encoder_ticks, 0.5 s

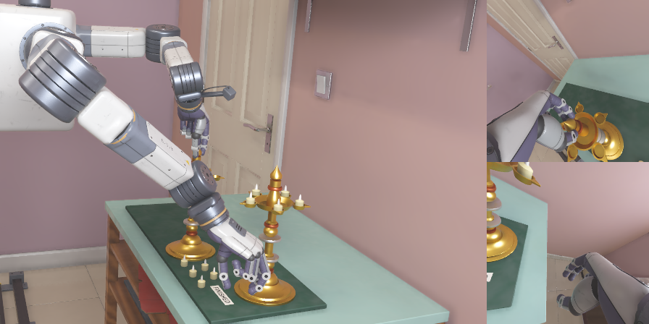R joints 79 98 -119 115 24 -40 87, 379 -522 933, 0 0 -100, 86 -50 0, 34, tips 15 22 124, 24 71 125, 6 72 126, -10 40 66, -21 39 60. L joints 93 -8 -100 92 78 -113 155, 440 -76 1090, 0 0 -100, -54 -84 0, 20, tips 15 -27 124, 24 -61 126, 6 -63 125, -10 -40 66, -21 -39 59. Torso joints 827. Base. Camera -83 -1474 1440, 41 88 -24, 91 -40 8
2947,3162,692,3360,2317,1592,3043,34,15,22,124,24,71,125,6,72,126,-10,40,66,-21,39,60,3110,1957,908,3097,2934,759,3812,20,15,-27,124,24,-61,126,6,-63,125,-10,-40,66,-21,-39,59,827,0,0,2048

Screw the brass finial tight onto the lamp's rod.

2943,3161,697,3361,2318,1591,3044,34,15,22,125,24,72,125,6,72,126,-10,40,66,-21,39,60,3153,2129,867,3355,2676,1069,3292,2,17,-52,116,22,-49,121,6,-51,120,-10,-40,60,-20,-40,54,826,0,0,2048
